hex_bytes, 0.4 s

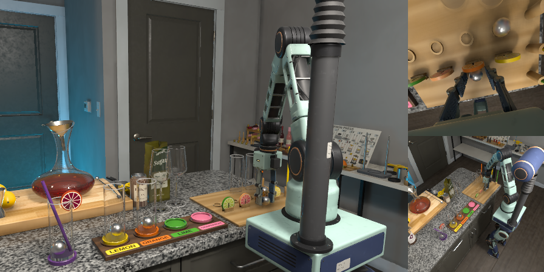R 245 439 1263, -1 100 0, 83 0 56, 52. Base. Camera 1397, 0 16 99, 100 -2 0

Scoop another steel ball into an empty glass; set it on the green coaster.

8107F66F7800800800781800800800
